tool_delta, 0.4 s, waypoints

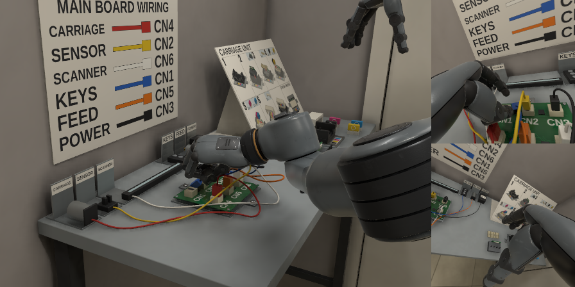R 319 69 884, 0 100 0, -65 0 76, 96, tips 17 -13 122, 29 106 123, 6 107 125, -18 107 121. L -24 324 794, -34 84 43, 93 37 1, 8, tips 16 -29 124, 25 -64 125, 6 -44 75, -13 -40 66. Base. Camera 378, 1 31 95, 100 -3 0

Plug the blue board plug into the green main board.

R500500500 L503506524501500500501t500498500i500501500m500500500r500500500 B500500500
